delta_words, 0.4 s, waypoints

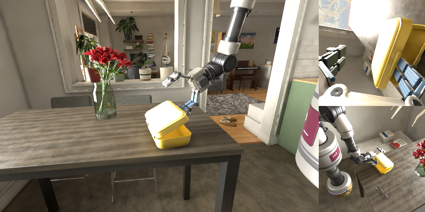R 49 164 588, -82 52 -23, 50 85 14, 120. Camera 321, -1 31 95, 100 2 0

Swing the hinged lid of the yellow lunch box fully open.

R left 49 up 49 near 14 tipaway 2 tipright 8
